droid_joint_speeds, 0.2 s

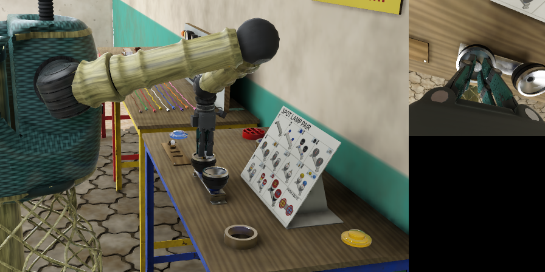R joints 111 27 59 123 -86 -62 97, 563 0 116, 1 1 -100, -11 -99 -1, 15. Torso joints 715. Base. Camera -110 -1659 751, 36 88 -31, 93 -37 3

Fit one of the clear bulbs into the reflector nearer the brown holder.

[-0.02, -0.02, -0.02, -0.01, -0.03, 0.02, 0.01, 0.93, -0.001, 0.000, 0.000, 0.00]
